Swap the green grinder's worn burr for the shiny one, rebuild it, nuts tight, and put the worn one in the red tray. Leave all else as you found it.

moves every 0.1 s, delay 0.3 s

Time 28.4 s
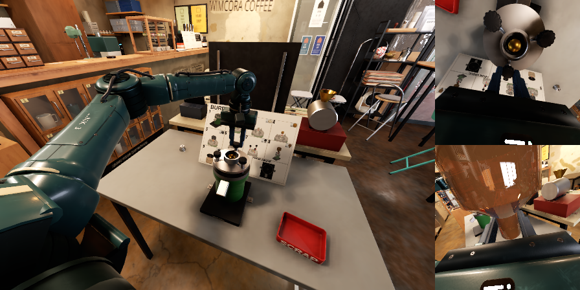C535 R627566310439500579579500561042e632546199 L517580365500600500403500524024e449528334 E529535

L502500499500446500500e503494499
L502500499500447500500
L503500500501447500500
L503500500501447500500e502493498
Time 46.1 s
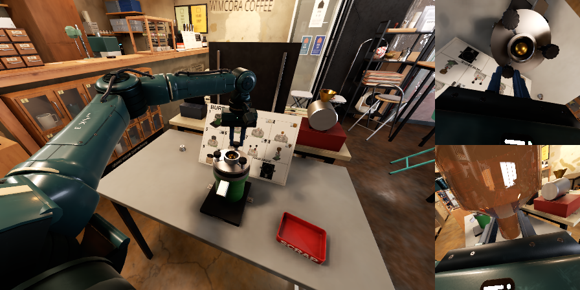C535 R627566310439500579579500561042e632546199 L517580365500600500400500494024e449528334 E529535

L502498500500447499500e501492498
L503498500500447499500
L503498500501446500500
L503498501501446500500e502494498
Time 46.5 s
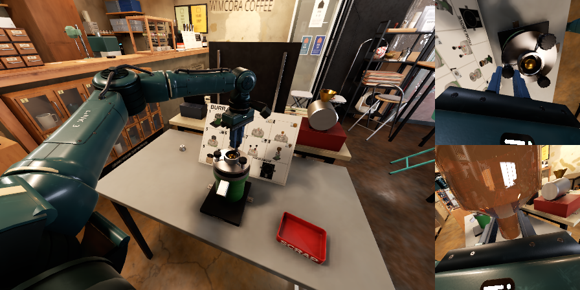C535 R627566310439500579579500561042e632546199 L516580365500600500436500423024e449526334 E529535

L504498501501447499500
L504497502501447499500
L504497502502446499500e501491497
L503497502502446499500e501490497
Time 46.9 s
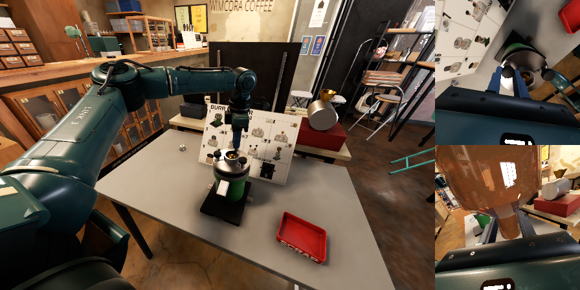C535 R627566310439500579579500561042e632546199 L516580365499600499513500401024e449523333 E529535

L503497503502446499500
L503497503502446499500
L503497504503447500500e502491497
L502497504503447500500e503488496
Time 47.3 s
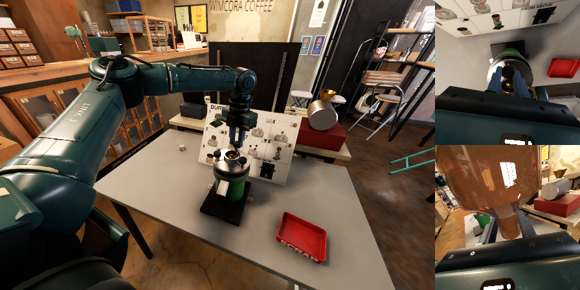C535 R627566310439500579579500561042e632546199 L516579364499600498581500441024e450521333 E529535

L502497504502446500500e504490497
L501496504502446500500e503491497
L501496504502446501500e502491496
L500499502502446500500e502492497
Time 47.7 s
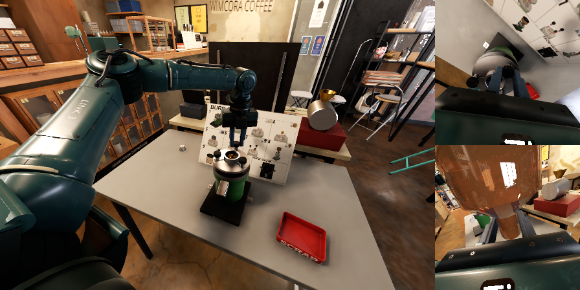C535 R627566310439500579579500561042e632546199 L517579364500600498598500518024e450518332 E529535

L500499502502447500500
L500499502501447500500e503491496
L500499501501450500500
L500499501501469500500
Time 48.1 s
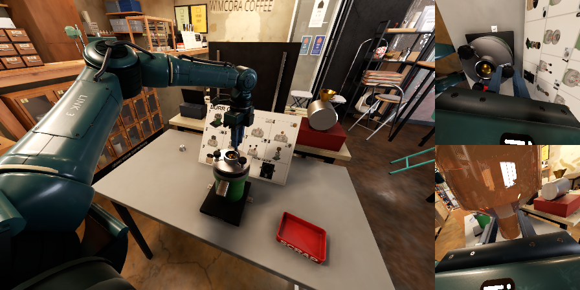C535 R627566310439500579579500561042e631546199 L517579365500600499562501579024e452514331 E529535

L499500501500489500500
hold
hold
L499492500
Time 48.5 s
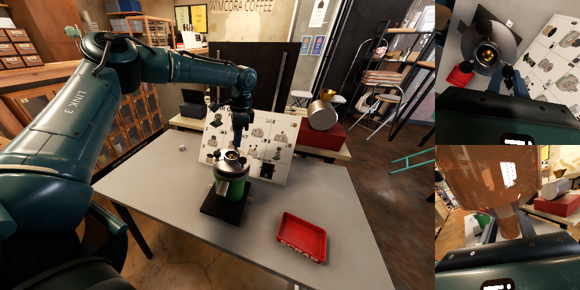C535 R627566310439500579579500561042e632546199 L517578365500600500499500600024e453512329 E529535

L498484500501502500500
L494480496501507500500
L486481491500514501500
L475488485499525500500e471493494
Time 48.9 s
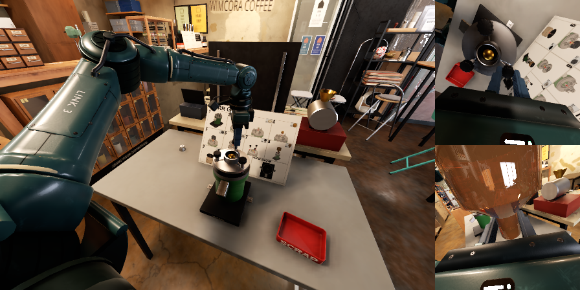C535 R627566310439500579579500561042e631546199 L517576365500600500498500600024e452511329 E529535

L465496480499535500500
L459499477500540500500
L457499475500542500500
L457499474499544501500
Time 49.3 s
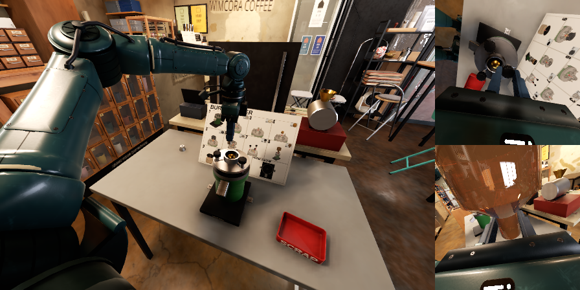C535 R627566310439500579579500561042e631546199 L509570360500600500527500596024e444508327 E529535

L458501475499544501500e456513486
L461505477499543501500e460516485
L465510479499543501500e464521486
L470517482499544501500e470523488
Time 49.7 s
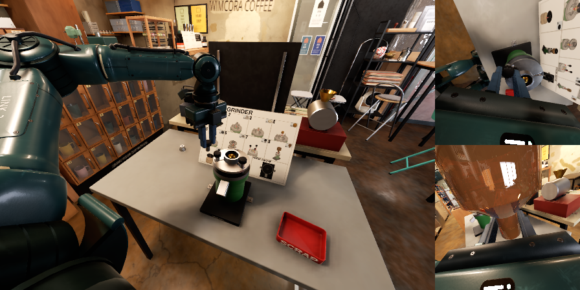C535 R627566310439500579579500561042e632546199 L490570349500600500580500560024e423512323 E529535

L474523485500544501500e473523488
L479530488500544501500e478523490
L484535491499544500500
L489541493499543500500
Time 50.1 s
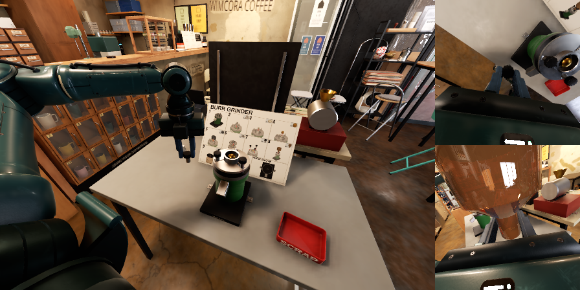C535 R627566310439500579579500561042e632546199 L476576340500600500600500497024e406521316 E529535

L493546495500543500500
L495548496500544500500
L496547497500542500500e499518502
L497541498500534500500
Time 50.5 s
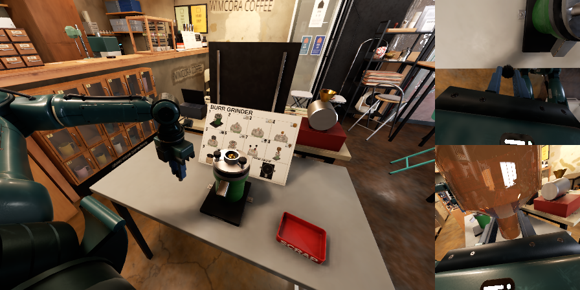C535 R627566310439500579579500561042e632546199 L470593336500600500577500436024e399531313 E529535

L497533498500524500500
L498525499500515500500e500510502
L499521499500508500500
L500519499500504499500
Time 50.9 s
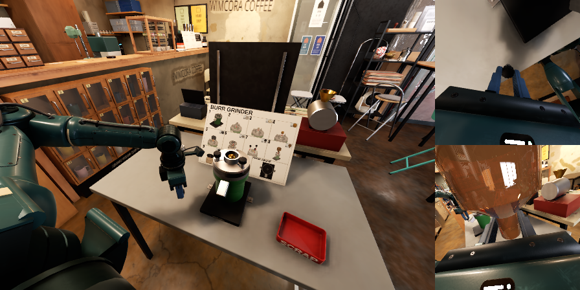C535 R627566310439500579579500561042e632546199 L468612335500600499530500405024e399538314 E529535

L500518500
L500516500
L500514499
L500508499
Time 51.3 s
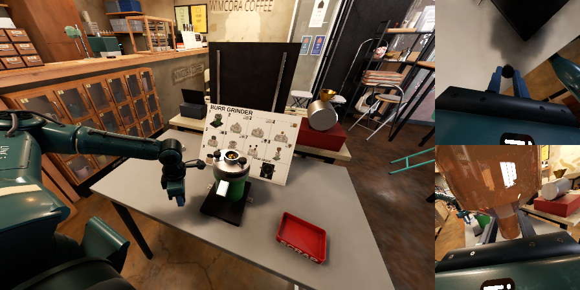C535 R627566310439500579579500561042e632546199 L467622335500600500519500402024e400542315 E529535

L500502500500500500515
hold
hold
hold
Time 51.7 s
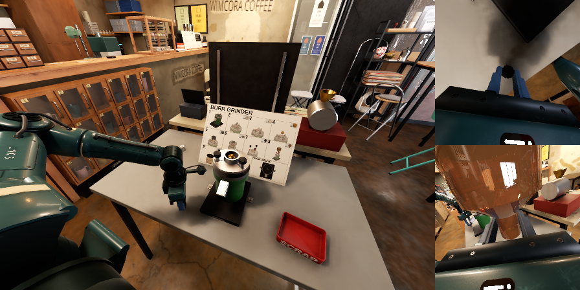C535 R627566310439500579579500561042e632546199 L467627335500600500519500402024e401543316 E529535

hold
hold
L500492500
L500483500
L500475501501502500500
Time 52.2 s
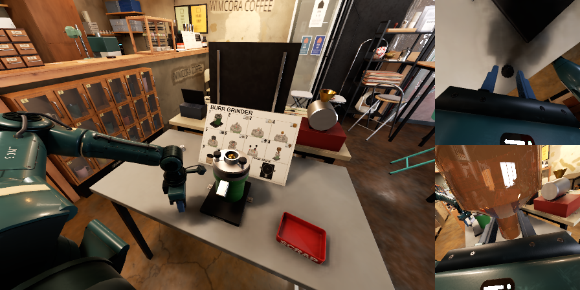C535 R627566310439500579579500561042e632546199 L467627335500600500519500402039e401543316 E529535

L500471501501506500500
L501467501500516500500
L503464502500526501500
L504461503500535501500
